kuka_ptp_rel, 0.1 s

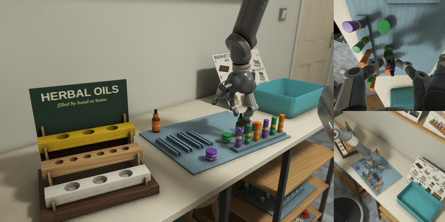R joints 41 36 -8 117 -19 27 -1, 359 -394 108, -7 -17 -98, 76 -65 6, 31, tips 0 -28 176, 30 125 157, 0 26 178, -30 124 157. Torso joints 818. Base. Camera 297 629 475, 32 -89 -34, -94 -34 0

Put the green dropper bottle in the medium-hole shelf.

PTP_REL {A1 -0.06, A2 0.70, A3 -0.06, A4 -0.13, A5 0.14, A6 -0.66, A7 0.32}
GRIP(30.7)
